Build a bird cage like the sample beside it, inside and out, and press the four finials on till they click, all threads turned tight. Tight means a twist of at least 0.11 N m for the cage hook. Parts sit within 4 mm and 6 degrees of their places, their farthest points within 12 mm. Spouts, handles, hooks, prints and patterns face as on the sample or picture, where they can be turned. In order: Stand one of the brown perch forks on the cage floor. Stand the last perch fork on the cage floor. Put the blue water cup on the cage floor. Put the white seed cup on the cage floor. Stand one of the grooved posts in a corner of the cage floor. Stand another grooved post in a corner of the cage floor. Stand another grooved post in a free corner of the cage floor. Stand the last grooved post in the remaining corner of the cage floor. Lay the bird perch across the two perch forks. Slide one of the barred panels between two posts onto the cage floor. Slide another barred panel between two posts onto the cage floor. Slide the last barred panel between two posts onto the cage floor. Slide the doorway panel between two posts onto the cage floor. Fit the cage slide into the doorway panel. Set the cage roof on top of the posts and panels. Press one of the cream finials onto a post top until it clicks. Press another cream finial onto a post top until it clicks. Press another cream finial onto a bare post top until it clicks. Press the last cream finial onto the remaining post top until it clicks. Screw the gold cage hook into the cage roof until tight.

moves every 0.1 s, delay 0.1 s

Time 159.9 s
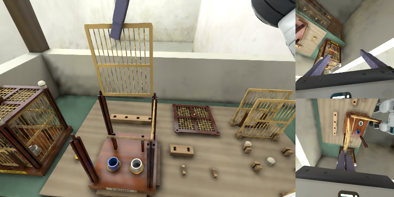C537 R480522357465594501494499400004e557495318 L387539253464587535430500429128e378524178 E475537

R499500500
R499500501500499501500
R499501501e501498499
R500502500
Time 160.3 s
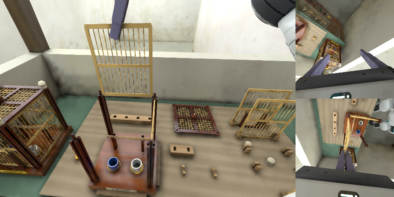C537 R480522357465594502492499400004e557495318 L387539253464587535430500429128e378524178 E475537

R500502499
hold
R501501500500501500500
R502501500500502501500
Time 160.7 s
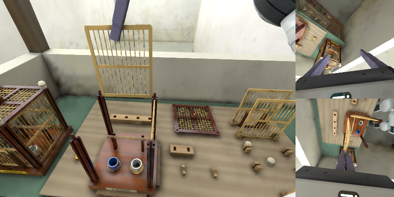C537 R480523357464593501492498400004e558495318 L387539253464587535430500429128e378524178 E475537

R502501500501498501500
R502500499500495501500
R503501500500499501500
R502501501500503501500
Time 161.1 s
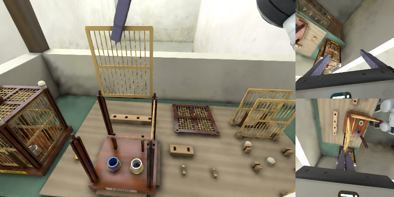C537 R481523357463593501495499400004e560496318 L387539253464587535430500429128e378524178 E475537

R501500500
hold
hold
R500501500500503500507
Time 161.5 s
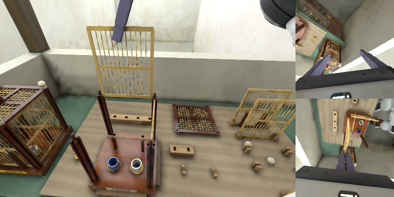C537 R481523357462593502492499400004e562496319 L387539253464587535430500429128e378524178 E475537

R500503501500504500500
R500503500500500500500
R499503499500496500500
R500503500500499500500
